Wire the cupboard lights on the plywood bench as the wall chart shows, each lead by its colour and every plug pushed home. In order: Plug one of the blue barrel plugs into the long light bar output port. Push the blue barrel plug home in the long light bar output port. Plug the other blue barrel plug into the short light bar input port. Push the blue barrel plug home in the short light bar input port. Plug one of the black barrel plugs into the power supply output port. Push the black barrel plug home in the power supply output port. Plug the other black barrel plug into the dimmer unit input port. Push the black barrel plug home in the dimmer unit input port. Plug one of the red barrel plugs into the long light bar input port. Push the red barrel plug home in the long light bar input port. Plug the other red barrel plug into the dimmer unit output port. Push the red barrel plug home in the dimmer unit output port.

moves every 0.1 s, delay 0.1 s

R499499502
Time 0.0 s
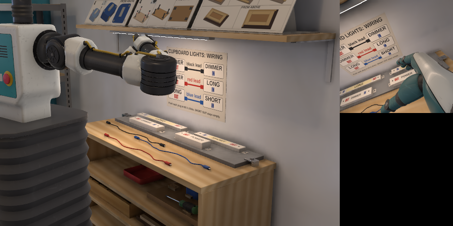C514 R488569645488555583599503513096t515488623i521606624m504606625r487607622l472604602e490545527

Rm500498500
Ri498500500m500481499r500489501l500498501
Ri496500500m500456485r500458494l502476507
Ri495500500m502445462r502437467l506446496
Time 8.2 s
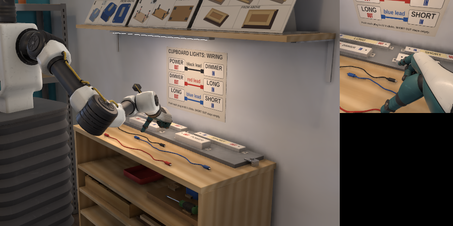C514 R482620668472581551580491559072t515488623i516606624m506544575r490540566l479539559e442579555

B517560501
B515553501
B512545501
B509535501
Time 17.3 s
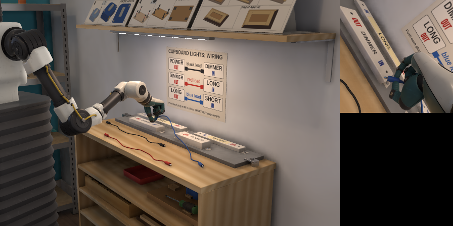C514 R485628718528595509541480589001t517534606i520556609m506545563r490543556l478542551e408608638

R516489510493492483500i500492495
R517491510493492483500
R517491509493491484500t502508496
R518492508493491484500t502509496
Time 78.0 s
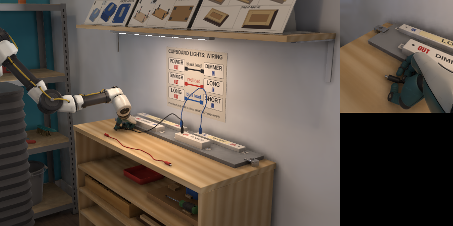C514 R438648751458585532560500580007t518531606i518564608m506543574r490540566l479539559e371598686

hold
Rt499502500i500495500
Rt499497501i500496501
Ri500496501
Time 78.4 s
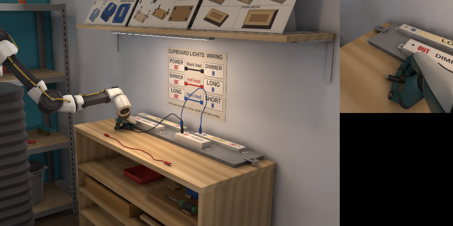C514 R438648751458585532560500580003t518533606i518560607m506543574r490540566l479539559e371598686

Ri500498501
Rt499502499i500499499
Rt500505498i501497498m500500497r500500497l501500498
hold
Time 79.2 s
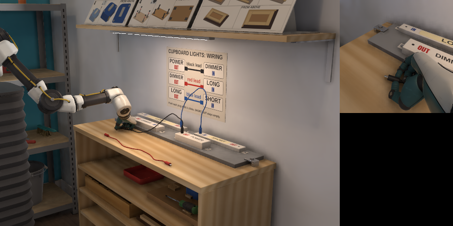C514 R438648751458585532560500580001t519534605i519557607m506543570r490540562l479539556e371598686

Rm500500497r500500497l500500498
hold
Rm500500497r500501498l500501498
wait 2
Rm500501498r500501498l500501499
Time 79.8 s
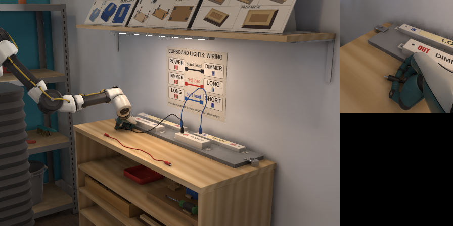C514 R438648751458585532560500580001t518534606i519557607m506543564r490540558l479540553e371598686

R498500499500500500500t500506498i501494498m500501499r500501499
R500491498499499498500t500511495i502489495m500501500r499502500
R503482496498498494500t501515492i503485492r499502500
R509475495497496489500t501513493i502487493m500501500l500501499
R512477493495494484500t501509496i502491496m500501499r500501498
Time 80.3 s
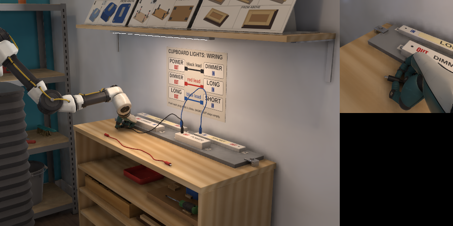C514 R439645750460587530559499581001t518535606i519557607m506545564r490542557l478541552e371598685

R515481492495493482500t500507497i500493497
R515486492495493482500i498493496
R516488491495494482500
R516490491495494482500
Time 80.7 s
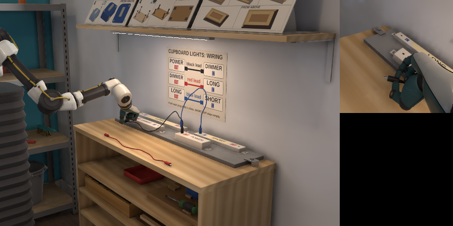C514 R446639746479596521550492586001t517534606i519556608m506545563r490543556l478542551e372598683

R516491491495493482500
R516490491495493482500
R517490491495494481500
R517491490495494481500
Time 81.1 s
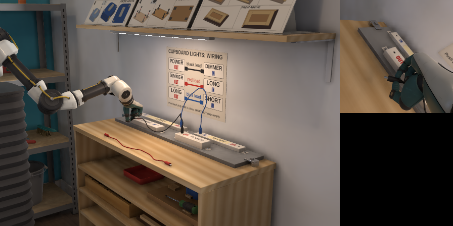C514 R454635742502599513539487591001t517534606i518556608m506545563r490543556l478542551e372597682

R518491490495493481500
R518490490495493482500
R517491490494494482500
R517491490495494482500
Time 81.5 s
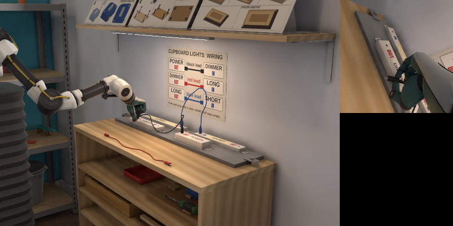C514 R463632738527596507527485595001t517534606i518556608m506545563r490543556l478542551e373597680

R517491490495494482500
R517491490495493482500
R517492490495493481500
R517493490495494481500
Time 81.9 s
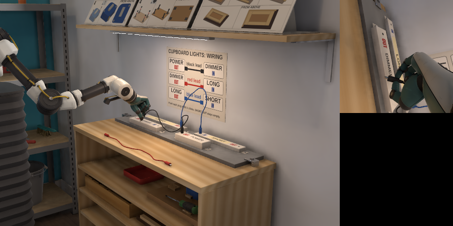C514 R471629734549587504515487598001t517534606i518556608m506545563r490543556l478542551e373597678

R516493490495494482500
R516493490495493482500
R517494491495493481500
R517496493495494482500
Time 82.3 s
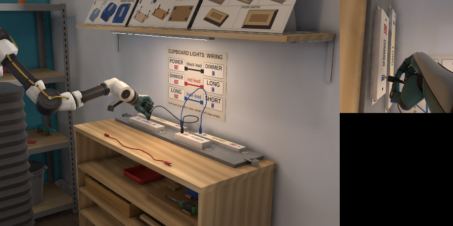C514 R479626729569572504503492600001t517534606i518556608m506545563r490543556l478542551e373596675

R515498495496495485500
R513500498497496489500
R510503501498498492500
R507504503498499495500
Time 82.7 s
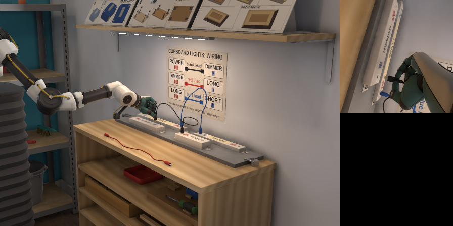C514 R487625727582556505494499600001t517534606i518556608m506545563r490543556l478542551e374595675

R503502503499499498500
hold
hold
hold
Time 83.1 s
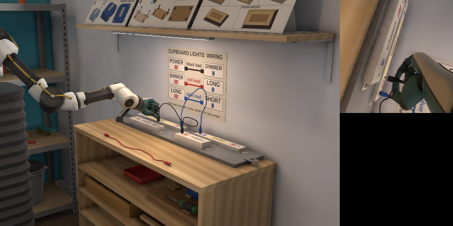C514 R489627728585553506493500600001t517534606i518556608m506545563r490543556l478542551e375594678

hold
R498502500504500500500
R498505499507500500500t500507497i502492496
R498506498
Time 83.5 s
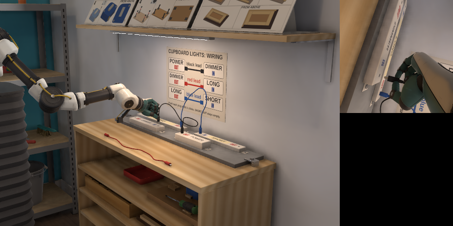C514 R489628728585553508493497600001t517534606i519556608m506545563r490543556l478542551e375594678

R498503499
R498503501
R498503501
R498503501
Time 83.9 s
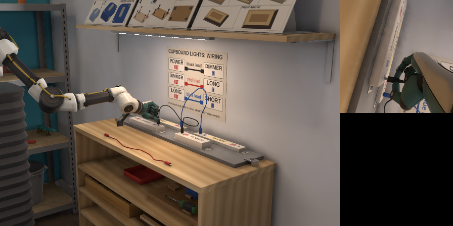C514 R489630728585552509493494600001t516534607i520556608m506545563r490543556l478542551e375594677

R498504500
R498504500500500500500t501509495i500491495
Rt502511494i501490494
Rt503512494i502488493
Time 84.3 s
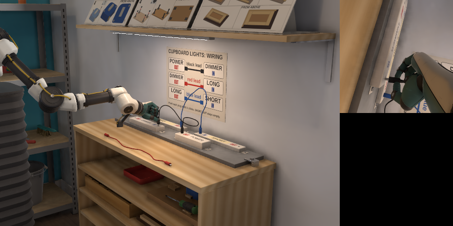C514 R489631728585552509493494600001t514534606i518556608m506545563r490543556l478542551e375594677

Rt504514493i503487492
Rt504515492i502485491
R498501500t504516491i503485490
R498497500
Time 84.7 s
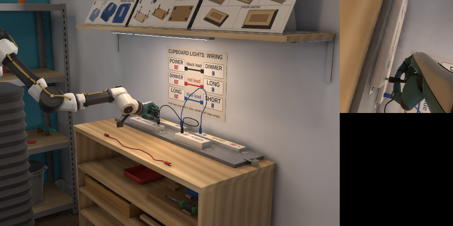C514 R489631728585552509493494600001t514535606i519556608m506545563r490543556l478542551e375594677

R498494500t504516491
R498491500
R499489501499500500500t503512494i502489493
R499489501497500500500t503507496i501493496m500500499
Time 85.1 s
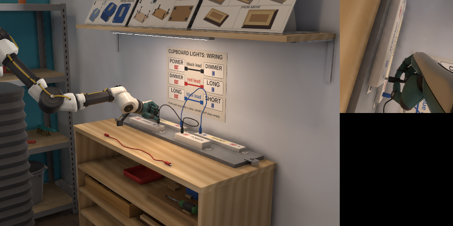C514 R489629728585552509493494600001t515535606i519556608m506545563r490543556l478542551e375594677

R499490501496500500500
R499494501496500500500
R499496501497500500500
hold
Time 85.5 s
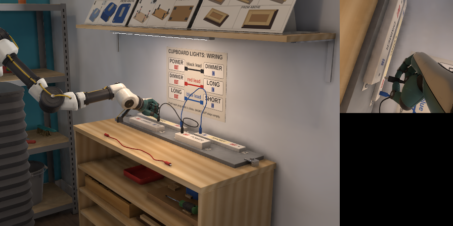C514 R489627728584553506493499600001t516534606i519556608m506545562r490543556l478542551e375594677

hold
hold
hold
R498497500
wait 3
R497502500504500498500
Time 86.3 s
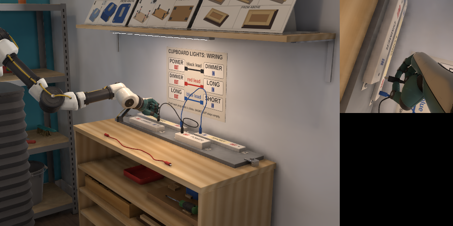C514 R489627728585553506493500600001t516534606i519556608m506545562r490543556l478542551e375594678

R497506500508500496500
R497507499507500497500
R498504500
R498502501
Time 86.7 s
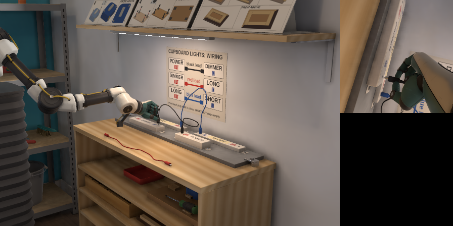C514 R489629728586550510493492599001t516534606i519556608m506545562r490543556l478542551e374595676

R498503501
R499503501
R498504500
R498503500t501508496i502492495m500500501
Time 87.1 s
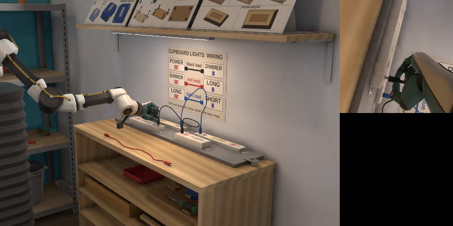C514 R489631728586549510493492599001t516534606i519556608m506545562r490543556l478542551e375595676

R498502500500500500500t501510495i502490494
Rt501511495i502489494
Rt502513494i502487493
Rt503514493i503486492
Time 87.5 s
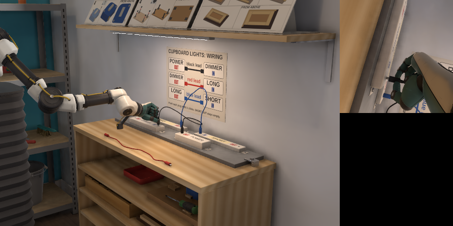C514 R489631728587549510493492599001t515535606i519556608m506545563r490543556l478542551e375595677

Rt503516491i503485490
hold
R498502500t504517490i504483489
R498505500
